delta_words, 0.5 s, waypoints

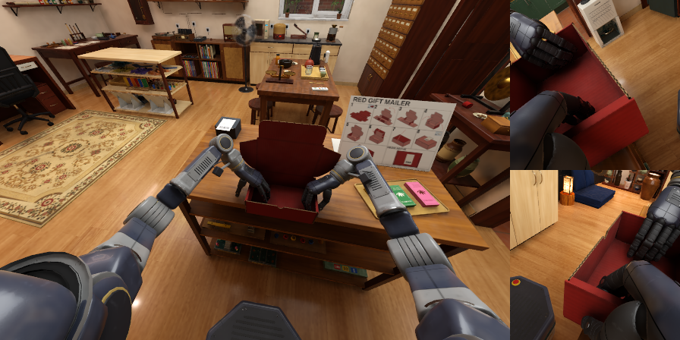R 216 542 330, -11 88 -45, -99 -9 8, 3, tips 18 40 121, 23 59 125, 4 57 123, -12 56 120, -27 57 109. L -11 555 399, -1 99 -17, -97 3 24, 96, tips 16 12 123, 21 -105 124, 4 -108 125, -13 -107 122, -28 -105 102. Base. Camera 1393, 0 71 70, 100 -1 0

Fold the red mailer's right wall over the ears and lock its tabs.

R right 6 down 3 away 2 tipleft 1 close 3t504534481i497477490m501489496r500498499l500500500 L right 5 down 1 away 2 tipaway 0t500499500i500499500m500501500r499499500l500500500 B566397598
